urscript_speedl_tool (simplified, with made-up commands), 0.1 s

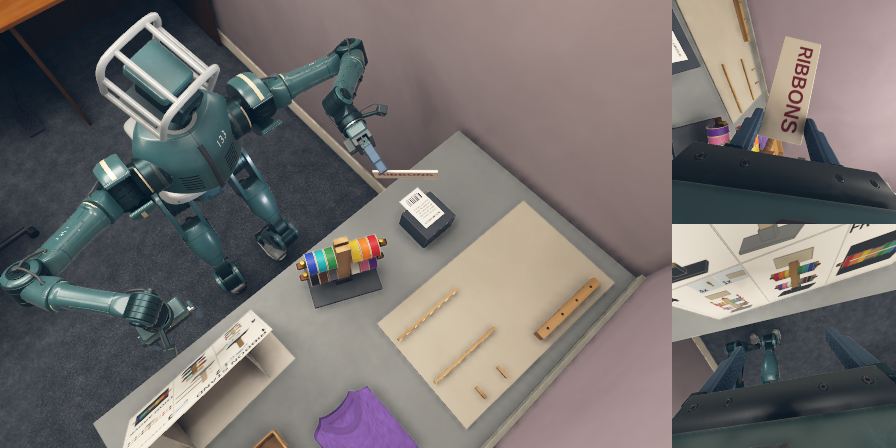R -404 1112 218, 0 100 0, -76 0 -65, 110. L 102 948 570, 53 22 -82, -16 -92 -36, 57. Base. Camera 1274, -1 91 41, 100 1 0

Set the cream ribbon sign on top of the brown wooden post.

right: speedl(in_tool([0.000, 0.000, 0.000, 0.00, 0.00, 0.00]), a=5)
right: rq_move(0)
left: speedl(in_tool([-0.110, 0.023, 0.031, -0.24, -0.70, 0.00]), a=5)
left: rq_move(146)
set_base([0.000, 0.000, 0.00])
